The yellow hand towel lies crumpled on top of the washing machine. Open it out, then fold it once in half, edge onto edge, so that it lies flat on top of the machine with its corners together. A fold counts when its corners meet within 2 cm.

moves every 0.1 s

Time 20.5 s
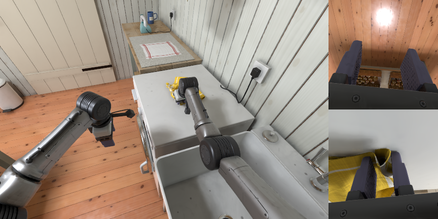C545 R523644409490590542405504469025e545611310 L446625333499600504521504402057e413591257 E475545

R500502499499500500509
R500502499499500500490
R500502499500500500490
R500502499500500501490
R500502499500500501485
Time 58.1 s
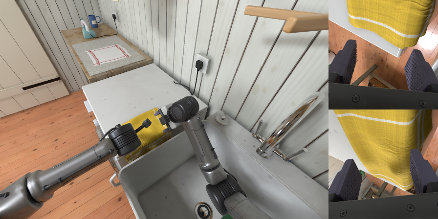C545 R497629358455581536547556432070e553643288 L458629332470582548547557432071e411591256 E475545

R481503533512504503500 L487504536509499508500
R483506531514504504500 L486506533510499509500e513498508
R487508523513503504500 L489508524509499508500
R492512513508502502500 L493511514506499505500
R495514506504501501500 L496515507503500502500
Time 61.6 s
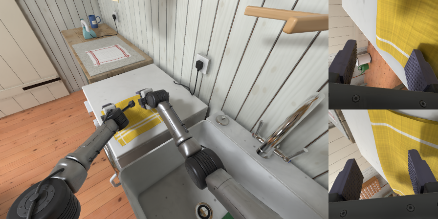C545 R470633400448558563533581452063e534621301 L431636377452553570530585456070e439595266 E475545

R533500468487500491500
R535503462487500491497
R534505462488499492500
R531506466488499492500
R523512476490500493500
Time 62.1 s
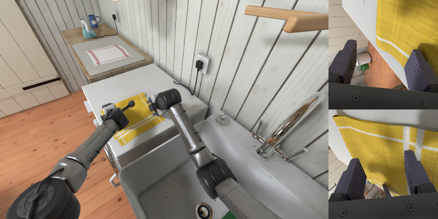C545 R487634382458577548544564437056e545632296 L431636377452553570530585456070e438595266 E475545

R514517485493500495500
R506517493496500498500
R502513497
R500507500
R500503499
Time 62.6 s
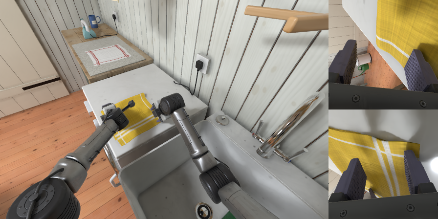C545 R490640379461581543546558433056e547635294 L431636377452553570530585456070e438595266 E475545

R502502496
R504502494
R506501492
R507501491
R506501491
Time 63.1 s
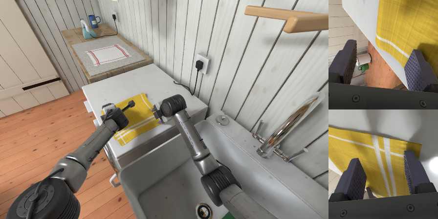C545 R492640376461582543546558433056e548638293 L431636377452553570530585456070e438595266 E475545

R505501492
R503501495
hold
hold
L500495497498500499497e494493500
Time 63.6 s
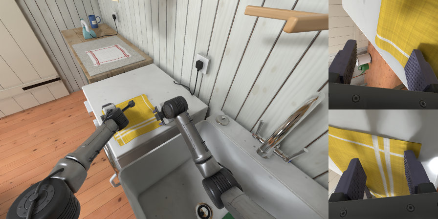C545 R493640374461582543546558433056e550639291 L431636377452553570530585456070e438595266 E475545

L503489492496500498493e485488499
L510489482493500495500
L520496470489500492489
L527500459488500491500
L530503455488500492497
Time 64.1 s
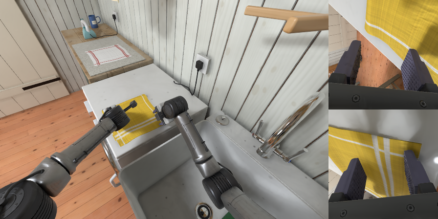C545 R494640374462582543546557433056e550639291 L438633366458566562538575445060e426591263 E475545

L530505455488500492500e478499491
L529507459488500492500
L521511469490500493500
L514517479492500495500
L507517490
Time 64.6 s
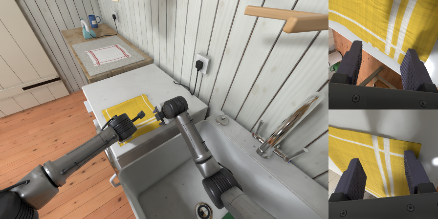C545 R493640374462582543546557433056e550639291 L450637348467581548546559433057e418593259 E475545

L503513496
L501507499
hold
R502501498 L501502497
R503501496 L503502494
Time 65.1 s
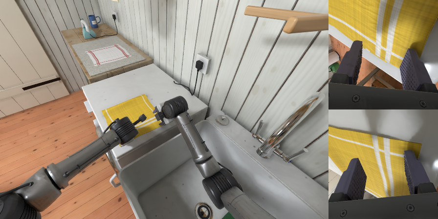C545 R494640373462582543546557433056e550639291 L451640347467582548546558433056e419594259 E475545

R504501494 L505502491
R505501493 L507502490
R505501493 L507502491
R504501494 L506502492499500499500
R502499496498500499500 L503500495498500498500
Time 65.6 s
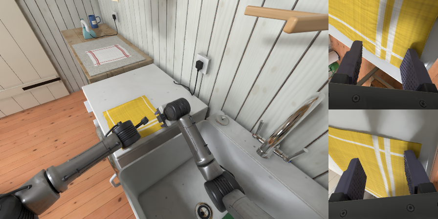C545 R496640371462582543546558433056e552642289 L454640343467582547547557433056e417595258 E475545

R501498498496500497500 L502498497496500498500
R501496499495500496500 L501496499495500497500
R501494501494500496500 L501495500494500496500
R502496500493500495500 L501496499492500494500
R502499500491500493500 L502499498491500494500
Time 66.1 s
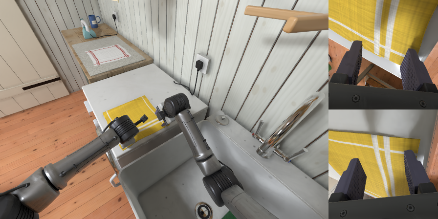C545 R497639370466587536549549428056e550638293 L455639342472587540549549428057e418594259 E475545

R503501499490501491500 L501501497489500492500
R503501499488501489500 L502502496487500491500
R504502498487501488500 L501501496486500490500
R504502498487500488500 L502502496486500490500
R504503498488500489500 L501504495486500491500e509498504
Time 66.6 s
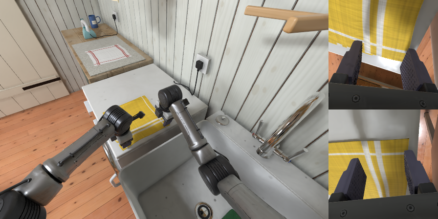C545 R498639369485598516556521420056e545629300 L455640340488598518556521420057e421594260 E475545

R504504497489500489500 L502504495487500492500e509498503
R503504497492501492500 L501503496491500494500e507500503
R501503498495501495500 L501502497494500496500e505501502
L500502498497500498500
R500501500499500499500
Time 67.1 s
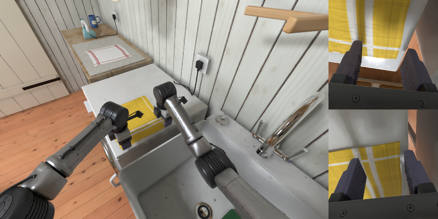C545 R500641368498600503557504418056e542623302 L456641338498600503557503418057e425594262 E475545

hold
R500500500
hold
R501503499 L499503498
R502507500501500501500 L498507497501500501500
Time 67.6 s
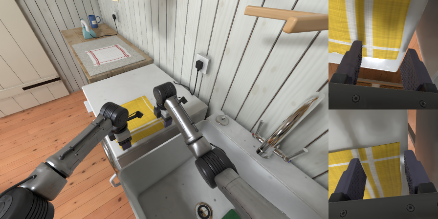C545 R500642368498600503557504418056e542623302 L456642338498600503557504418057e424594262 E475545

R502510500 L498510497
R501510500 L500510498
R501509500 L500509499
R500507500 L500507500
R500504500
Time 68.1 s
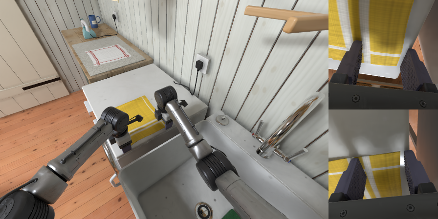C545 R500646368497600504557505418056e543626301 L455646337497600504557505418057e424597261 E475545

hold
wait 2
R500501500500500500497 L500502500501500500497
hold
R500501500501500500460
R500501500501500500460
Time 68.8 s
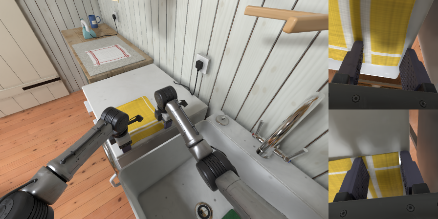C545 R500646368497600505557505418042e543626301 L456646337497600504557505418054e423597261 E475545

R500501500500500500490 L500502501500500501460
R500501500499500500490 L500502501500500501460
R500502499499500500490 L499502500501500500490
R501502498500500500490 L500502499500500500490
R501502498500500500491 L500502498500500500490
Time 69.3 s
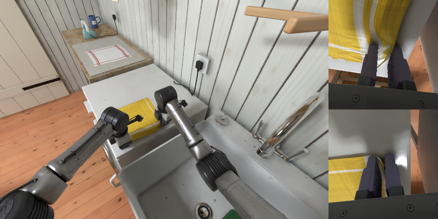C545 R500646369497600505557506418007e543626301 L455646338497600504557505418021e424597261 E475545

R501502499500500500495 L501502498500500500491
L500502499500499500490
L500501499499499500490
L500501499499500500490
L501502499500500500490
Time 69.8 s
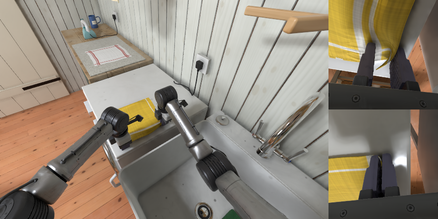C545 R500646369496600505557506418003e543626301 L455646337497600504557505418024e424597261 E475545

L500502499500500500490
L500502499500500500490
L500502499499500500490
L501502498499500500493
L501502499500500500493
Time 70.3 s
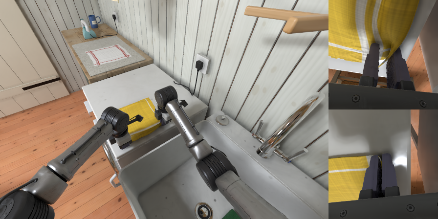C545 R500646369496600505557506418003e543626301 L455646337497600504557505418015e424597261 E475545

L500502499500500500493
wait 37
L500501499
hold
L500501499500500500495
hold
hold
hold
hold
hold
hold
hold
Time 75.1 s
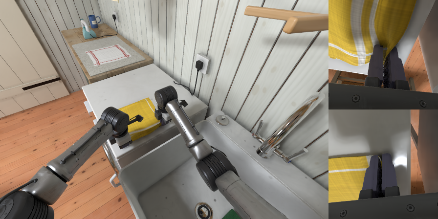C545 R500646369496600505557506418003e543626301 L456646337497600505557505418003e423597261 E475545

hold
hold
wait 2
R500495500502500500500e504499502 L499494501502500501500
R499488500504500502500 L498487502504500503500
R498481502506500504500 L498481504506500504500
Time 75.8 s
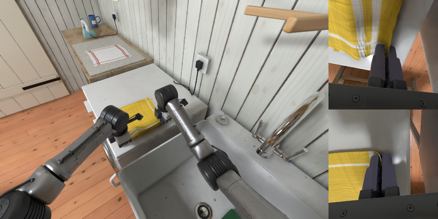C545 R500643369495600507556509418003e545626301 L455644338495600507557509418002e422596261 E475545

R497478504507499506500 L498479505507500505500
R495473505510499508500 L496474506510500507500
R494470506512499511500 L495469507513500510500
R493469506513499512500 L495467508515500511500e489480498
R494470506514499513500 L496469508516500511500e490481498
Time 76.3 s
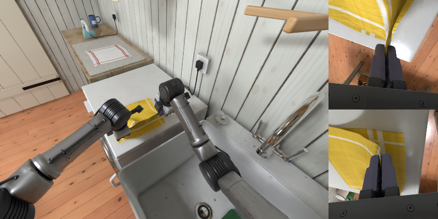C545 R497628372477594527554535423003e546627301 L453628342480593529553535423002e418588260 E475545

R494473506514499513500 L495474508516500510500e491485498
R494479506513499512500 L496480506515500510500
R495487505510499509500 L497487504511500508500
R497493503507500506500 L498493503507500505500
L499497502504500502500
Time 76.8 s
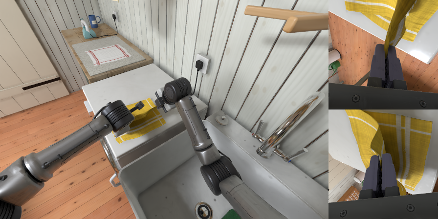C545 R495620374462582543547557432003e547630299 L451620344468582547547557432002e415583259 E475545

R499499500501500501500
hold
hold
hold
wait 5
R500493501503500502500 L499491500502500502500
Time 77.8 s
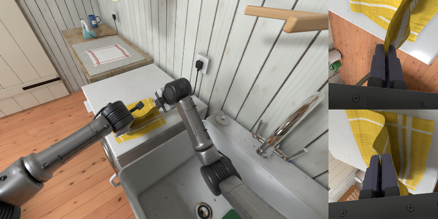C545 R495619374462582543547557433003e547631299 L451620344468582547547557433002e414583259 E475545

R499483501505500504500 L498480500505500504500
R499467501509500507500 L498462500510501506500
R498455501513500509500 L497449500514501508500
R498447500516500511500 L497440500516501510500e492469496
R498446499517500511500e501494505 L497440499517501511500e493468495
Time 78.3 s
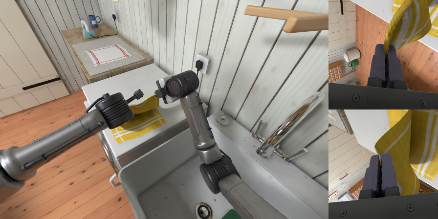C545 R494599374451565559537576447003e547629300 L450596344458565564537576446002e411574258 E475545

R499445499517500511500 L498439498517502511500e494469495
R500447498517500511500 L498442498517502510500e494473494
R500447497517500512500 L499442497517501510500e496473494
R500448496517500512500 L499444496518501511500e497474494
R501448495516500512500 L501446494518501512500e498475494
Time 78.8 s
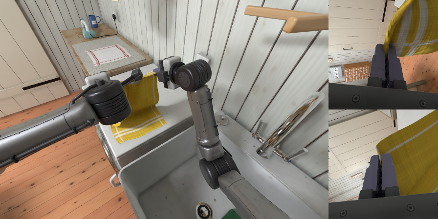C545 R494574373442537572521593470003e546626302 L450569342451537579521593469002e409559255 E475545

R503449493517500512500 L502448493517500512500e499476494
R505450489517500512500 L505450489517500511500e500478494
R507452485517500511500 L507452486517500511500e501478494
R509455482517500511500 L509455482517500512500e502478494
R511459480517500511500 L511459480516500512500e502479494
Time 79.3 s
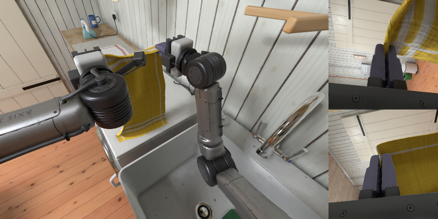C545 R497547365438498578499600502003e544623303 L453542335448498585498600502002e409547251 E475545

R513466479514500510500 L513467479514500510500e503482495
R514474478512500509500 L514474478512500508500
R516481475509500507500 L517480475510500506500
R517486474508500505500 L518485473508499505500
R516489476506500504500 L516489476506499504500
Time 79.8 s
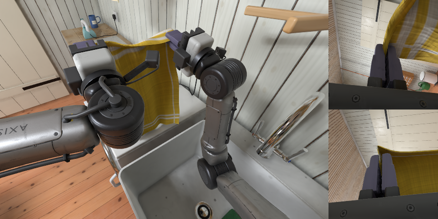C545 R505535353439476576486597520003e544626301 L461530323449476583486597520002e410539250 E475545

R513492482504500503500 L512493482504500503500
R507496490 L506496491
R502499497 L502499497501500501500
R500500500501500500500
L500500500
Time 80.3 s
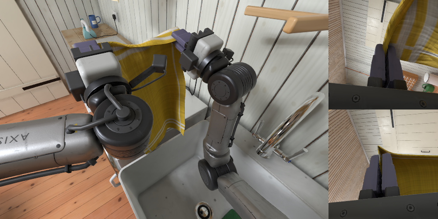C545 R508534349440472575484596523003e545627301 L464529319450472582484596522002e412538250 E475545

hold
hold
hold
hold
hold
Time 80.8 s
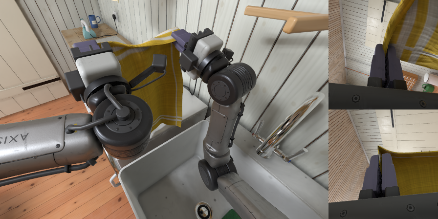C545 R508534349440472575484596523003e545627301 L464529319450473582484596522002e412538250 E475545

hold
hold
hold
hold
hold
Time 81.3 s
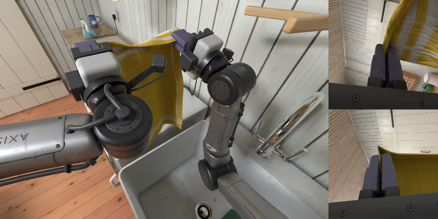C545 R508534349440472575484596523003e545627301 L464529319450473582484596522002e411538250 E475545

hold
hold
hold
hold
hold
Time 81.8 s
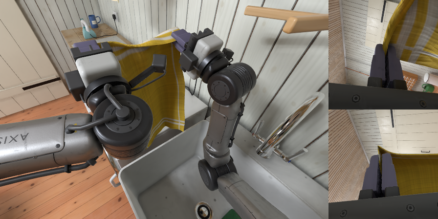C545 R508534349440472575484596523003e545627301 L464529319450473582484596522002e411538250 E475545

hold
hold
hold
hold
hold
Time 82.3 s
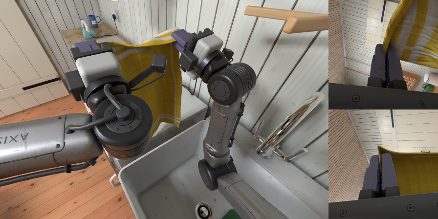C545 R508534349440472575484596523003e545627301 L464529319450473582484596522002e411538250 E475545

hold
hold
hold
hold
hold
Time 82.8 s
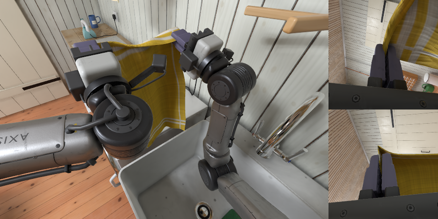C545 R508534349440472575484596523003e545627301 L464529319450473582484596522002e411538250 E475545

hold
hold
hold
hold
hold
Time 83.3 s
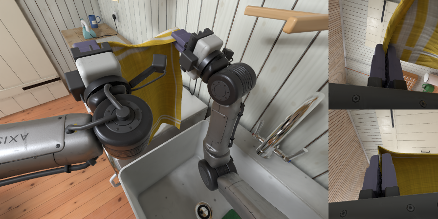C545 R508534349440472575484596523003e545627301 L464529319450473582484596522002e411538250 E475545

hold
hold
hold
hold
hold
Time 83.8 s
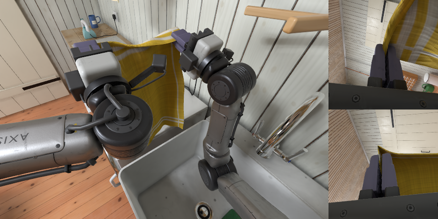C545 R508534349440472575484596523003e545627301 L464529319450473582484596522002e411538250 E475545

hold
hold
hold
hold
hold
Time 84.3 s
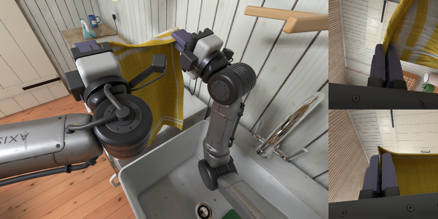C545 R508534349440472575484596523003e545627301 L464529319450473582484596522002e411538250 E475545

hold
hold
hold
hold
hold
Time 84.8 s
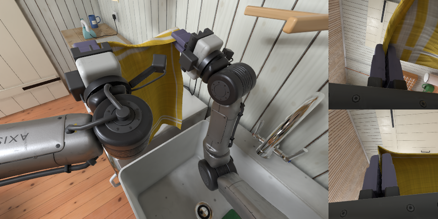C545 R508534349440472575484596523003e545627301 L464529319450473582484596522002e411538250 E475545

hold
hold
hold
hold
hold
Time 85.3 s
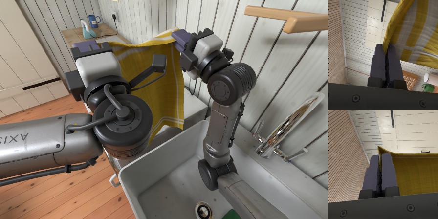C545 R508534349440472575484596523003e545627301 L464529319450473582484596522002e411538250 E475545

hold
hold
hold
hold
hold
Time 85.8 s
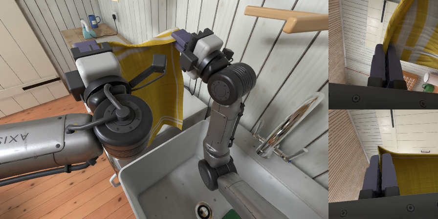C545 R508534349440472575484596523003e545627301 L464529319450473582484596522002e411538250 E475545

hold
hold
hold
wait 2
L500498500
R501501499 L501496500e502494498
